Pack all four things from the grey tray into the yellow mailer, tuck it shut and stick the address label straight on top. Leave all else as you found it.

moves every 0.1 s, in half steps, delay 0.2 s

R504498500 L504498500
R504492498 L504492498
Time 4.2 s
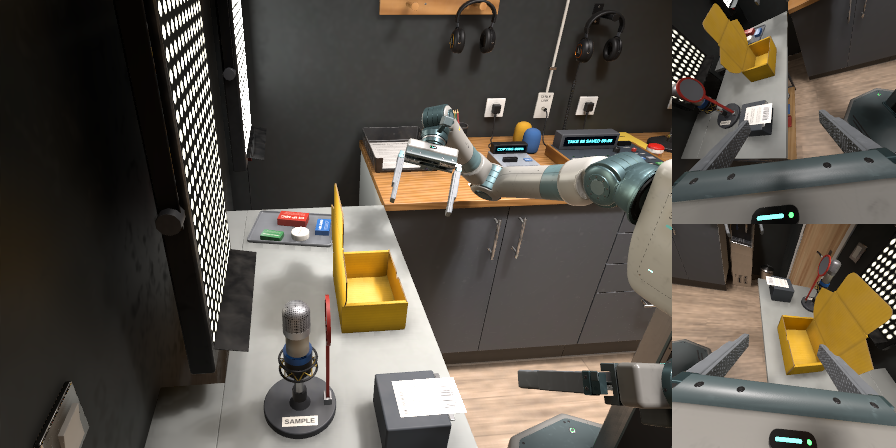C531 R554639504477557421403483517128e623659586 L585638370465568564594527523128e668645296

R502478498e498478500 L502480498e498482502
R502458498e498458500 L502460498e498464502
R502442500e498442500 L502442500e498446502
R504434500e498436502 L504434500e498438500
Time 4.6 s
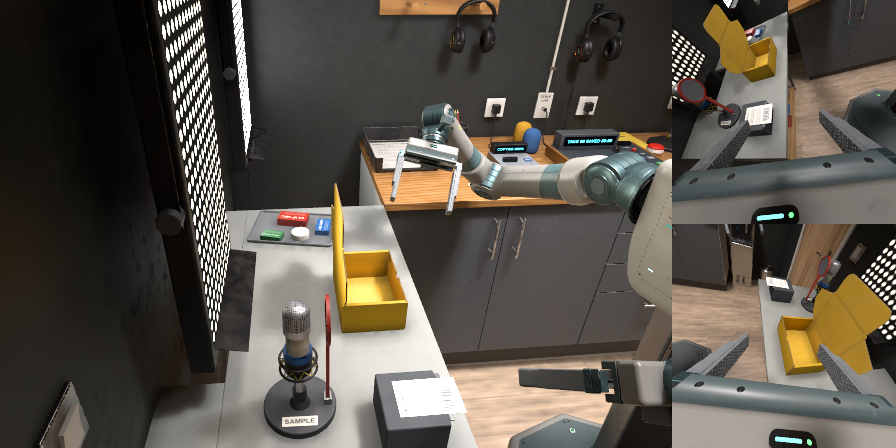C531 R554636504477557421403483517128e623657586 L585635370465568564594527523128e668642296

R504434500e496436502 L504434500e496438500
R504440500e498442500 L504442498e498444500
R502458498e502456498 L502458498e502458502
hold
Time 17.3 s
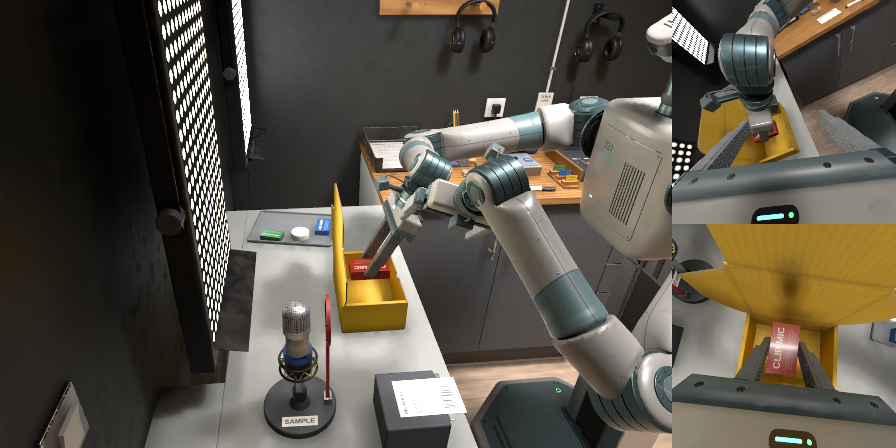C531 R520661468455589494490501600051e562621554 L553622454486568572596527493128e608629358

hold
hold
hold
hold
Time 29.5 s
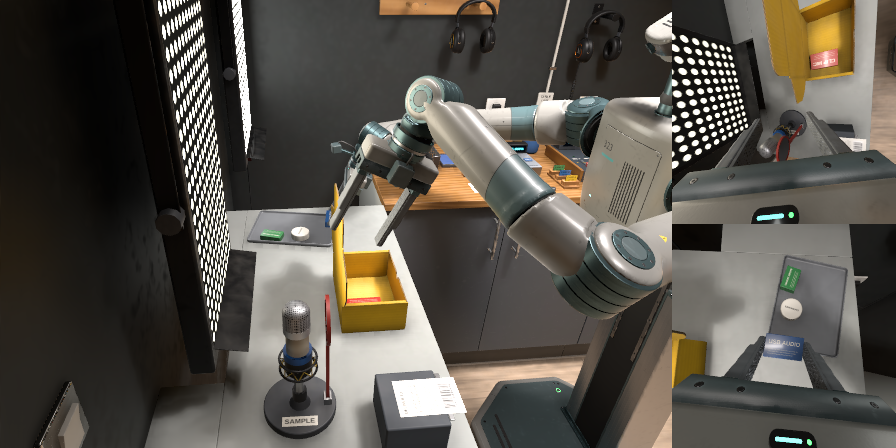C531 R502669539458591501502500600069e578622606 L511614431458591500590542511082e591590373

R564464376500490500500
R564470374500490500500
R562480372500492500500
R558490370500492500500
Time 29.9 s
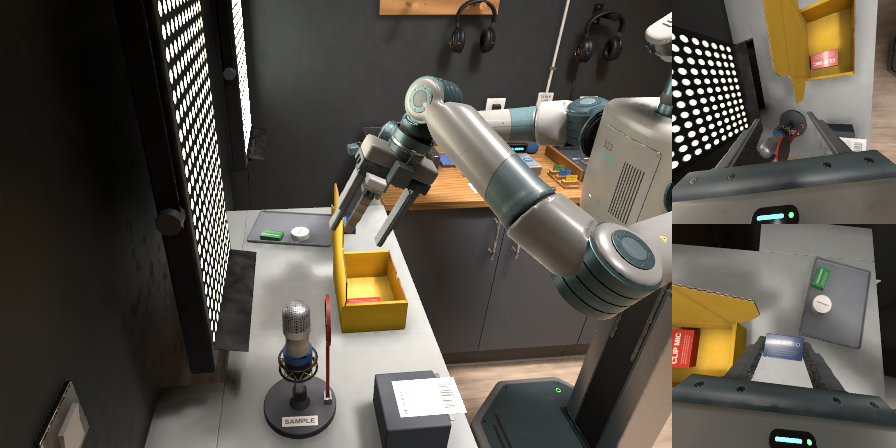C531 R512662519458591499497500600069e572621594 L511614431458591500590542511082e591590373

R556498368500492500500
R552502372500492500500e472504398
R544504392500492500500
R534504420
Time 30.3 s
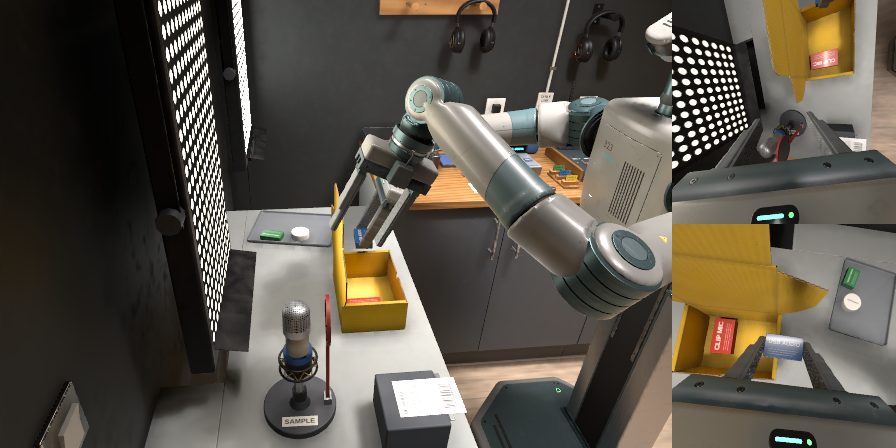C531 R521661497458591497492500600069e566622577 L511614431458591500590542511082e591590373

R520502454
R512500478498498500500
R504498494
hold
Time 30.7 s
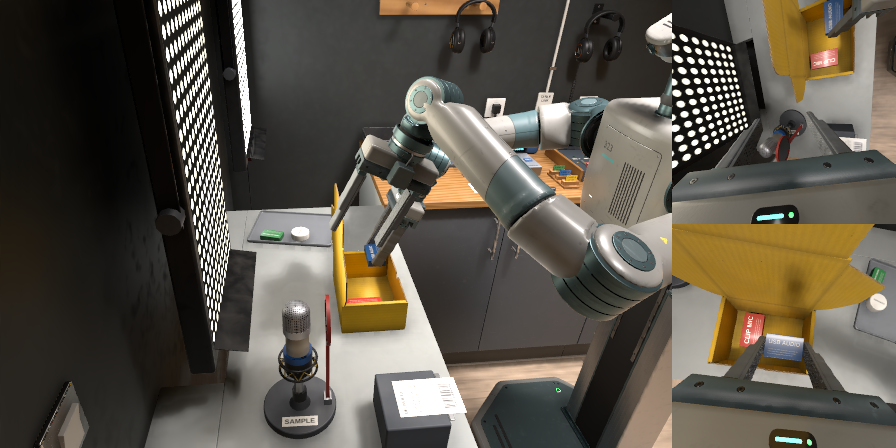C531 R526662484458591496490499599069e564622568 L511614431457591500590542511082e591590373

R502498502
hold
hold
hold
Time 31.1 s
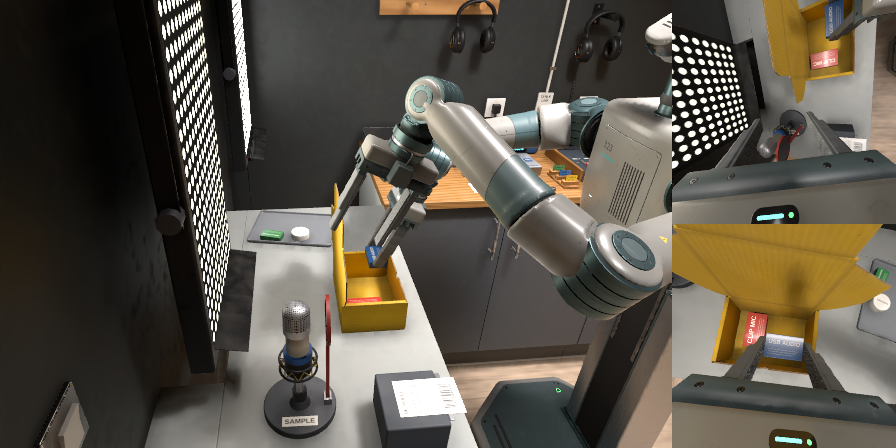C531 R526662484458591495489500599069e564622569 L511614431457591500590542511082e591590373

R502498504
hold
hold
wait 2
R502516500
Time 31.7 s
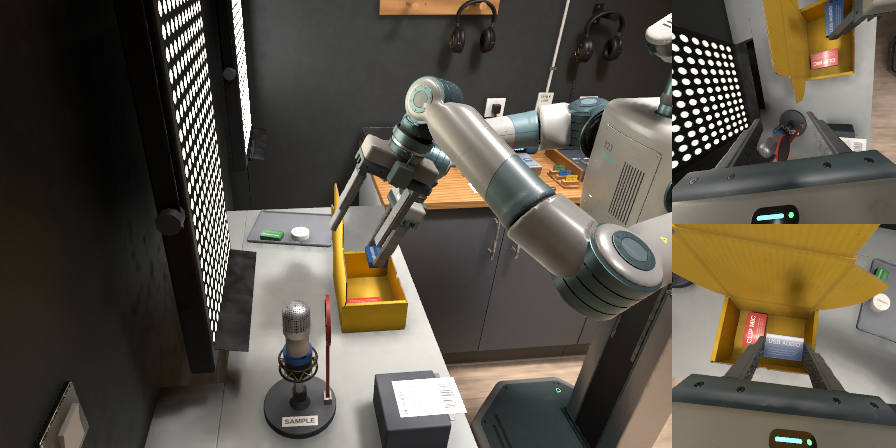C531 R526662484458591495489500599069e564622569 L511614431457591500590542511082e591590373

R502538500502500498500
R502570502
R502590502
R502594502
R502586502
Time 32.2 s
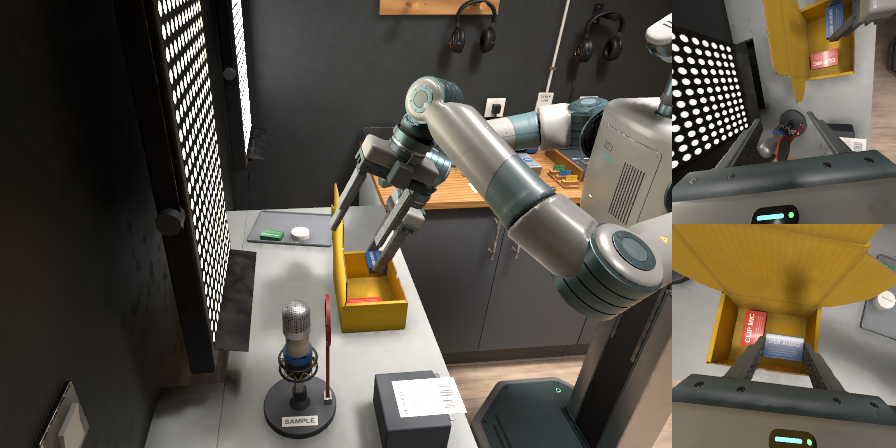C531 R526669484459591496489499599069e566627569 L511614431457591500590542511082e591590373

R502568502
R502552502
R502532502
hold
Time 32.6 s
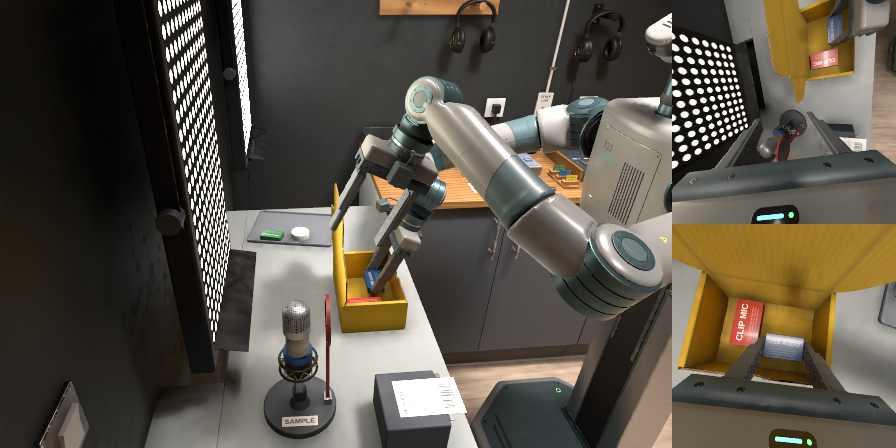C531 R526683484459591496489499599069e568634570 L511614431457591500590542511082e591590373

hold
hold
R502498500500500500509
hold
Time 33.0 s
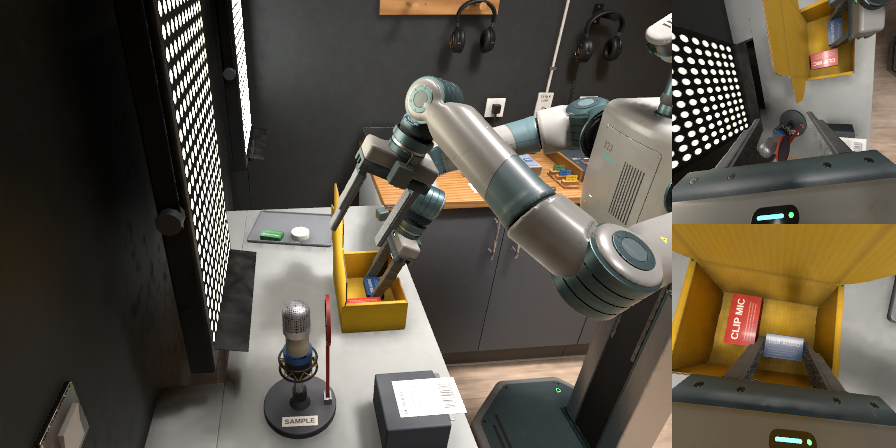C531 R525686484459591496489499599069e568635570 L511614431457591500590542511082e591590373

R502496500
R502478500
R502456500498500502500
R502420500
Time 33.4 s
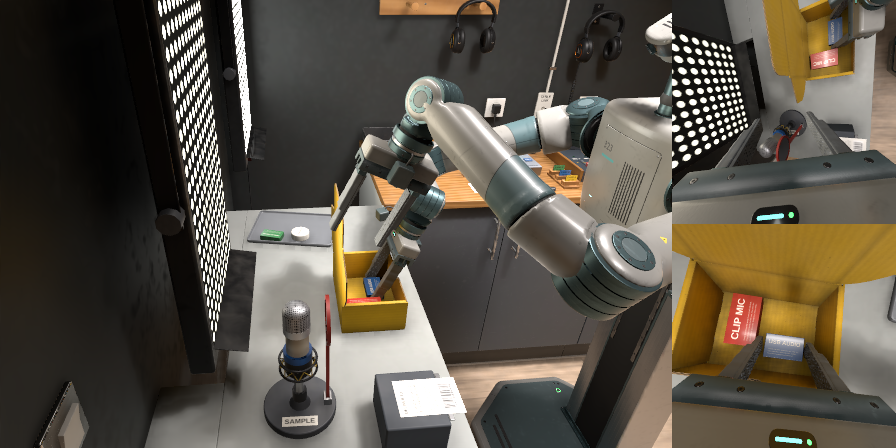C531 R525686484459591496489499599078e568635570 L511614431457591500590542511082e591590373

R502392504
R498378518498502500500
R492386538500504500497
R478420572500508500500
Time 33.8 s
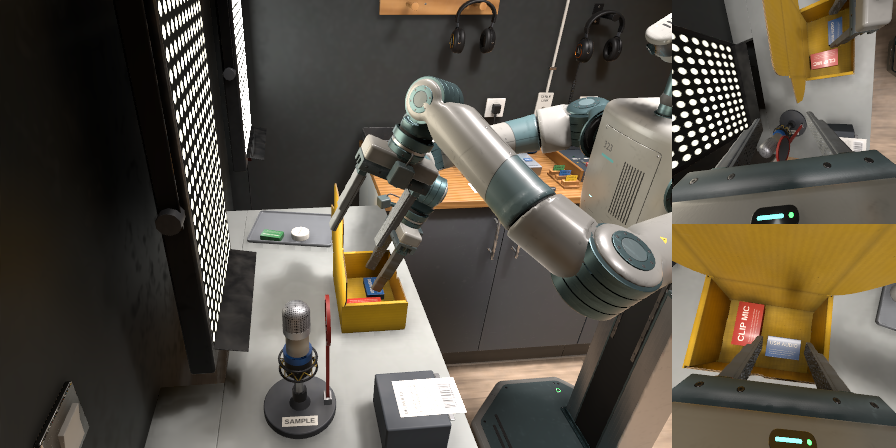C531 R525673484458591495489500599078e566628570 L511614431457591500590542511082e591590373

R466456604500510502497
R456484626500512502500
R450498634500514502497
R446504634500514502500e532492594
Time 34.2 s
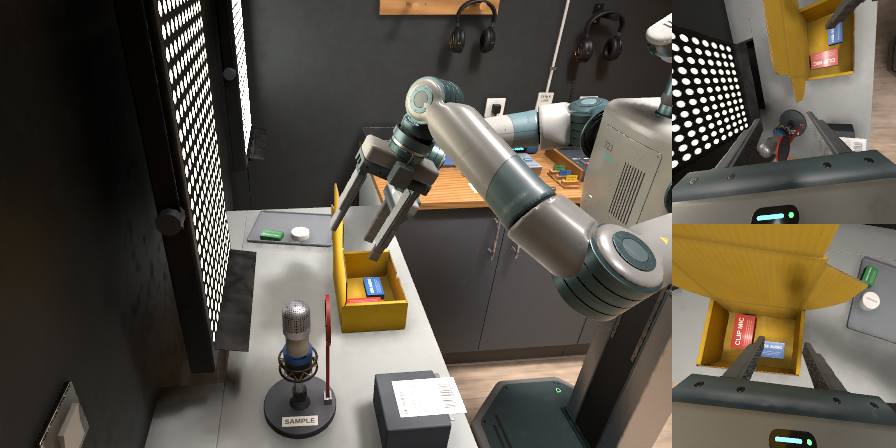C531 R522661496457590497493500600072e567622581 L511614431457590500590542511082e591590373

R442506630500514502497
R434506624502514504500
R424506618502514504497
R412504608502514504500
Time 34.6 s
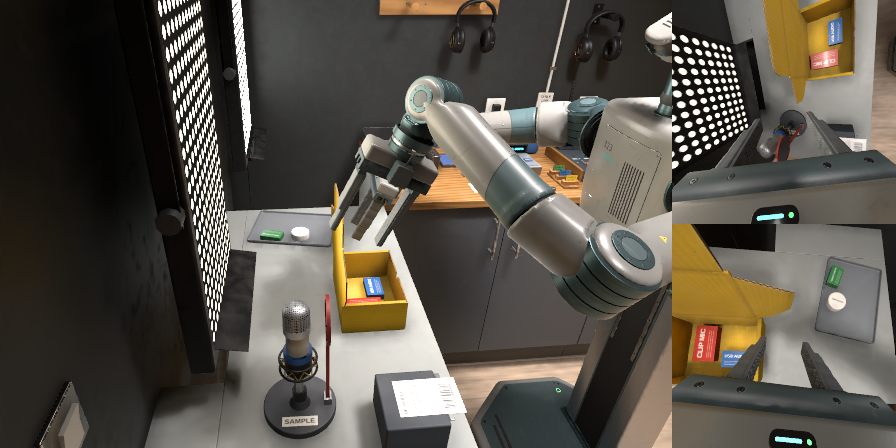C531 R512662518457590500501501600066e573621596 L511614431457590500590542511082e591590373

R400504596500514502497
R386502576500514502500
R376502558500514504497
R370504542500514504500
